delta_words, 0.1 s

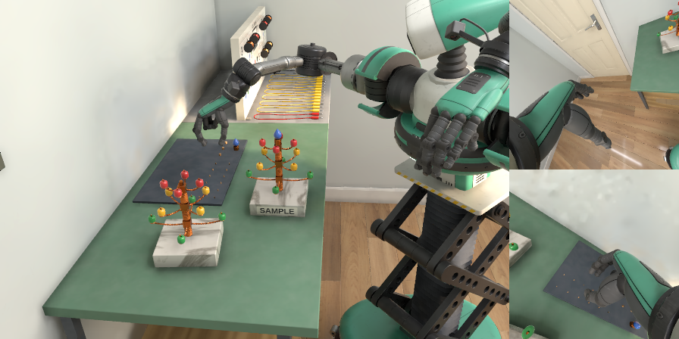R -153 554 1221, -3 99 -13, -99 -1 15, 33, tips 15 23 124, 24 70 126, 6 72 125, -10 40 66, -22 39 60. L 292 350 673, 0 100 0, 86 0 51, 96, tips 15 12 123, 21 -106 124, 4 -106 125, -13 -107 122, -28 -104 102. Base. Camera 1537, -3 47 88, 100 6 0

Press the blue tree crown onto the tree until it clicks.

R right 9 down 16 away 50 tipaway 2 close 2t500501499i500498500m500498500r500501500l500500500 L right 0 tipaway 0 B500500500
